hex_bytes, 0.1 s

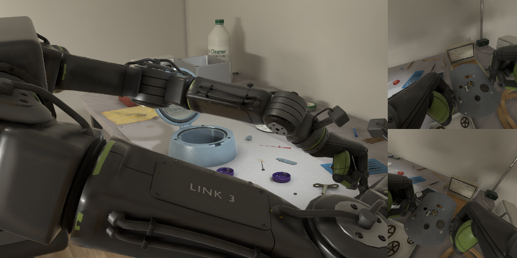R 362 432 732, -13 92 37, 86 -8 51, 0, tips 21 44 81, 17 48 124, 6 44 74, -10 40 66, -22 39 59. L 301 432 828, 29 92 -26, -81 8 -58, 0, tips 21 -44 80, 17 -47 124, 6 -43 75, -10 -40 66, -22 -39 59. Base. Camera 554, -1 33 94, 100 4 0

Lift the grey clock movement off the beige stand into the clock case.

800800800800800800FFF800800800800800800800800800800800800800800800800800800800800800FFF80080080080080080080080080080080080080080080081B805822
